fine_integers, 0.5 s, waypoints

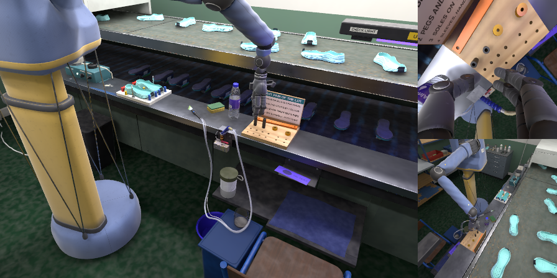R 316 -935 878, -4 1 -100, -91 -41 4, 26, tips 0 -25 176, 15 23 178, -15 24 178. Base. Camera -1011 -1080 1562, 80 24 -55, 30 -96 1
31594,-93493,87844,26265,-16897,-583,2616,0,-2512,17621,1517,2344,17812,-1517,2365,17839,0,0,0

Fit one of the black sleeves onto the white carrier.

34997,-98400,85615,24801,-18837,-591,2613,0,-2430,17623,1517,2384,17812,-1517,2373,17833,-6,-1,-9
